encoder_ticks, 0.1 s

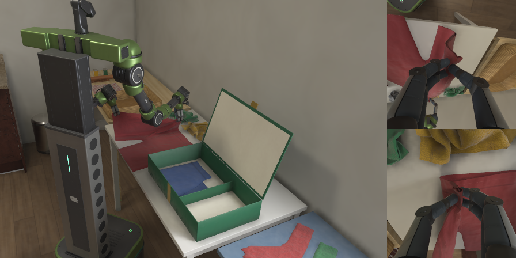R joints 8 25 77 34 -80 122, 661 -240 112, 1 0 -100, -63 -77 0, 0, tips 0 4 141, 12 21 145, -12 21 145. L joints -43 -13 136 -52 -101 -101, 392 88 200, 34 -5 -94, 60 78 17, 0, tips 0 3 145, 12 -11 147, -12 -11 146. Torso joints 678. Base. Camera -1308 -1113 1185, 82 31 -47, 38 -92 5
2137,2336,2929,2431,1133,3438,0,0,4,141,12,21,145,-12,21,145,1562,1896,3593,1453,900,901,0,0,3,145,12,-11,147,-12,-11,146,678,0,0,2048

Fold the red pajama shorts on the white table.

2133,2342,2917,2429,1138,3438,0,0,23,127,12,0,137,-12,0,137,1574,1897,3590,1460,907,897,0,0,-26,125,12,14,134,-12,13,134,678,-32,-40,2049
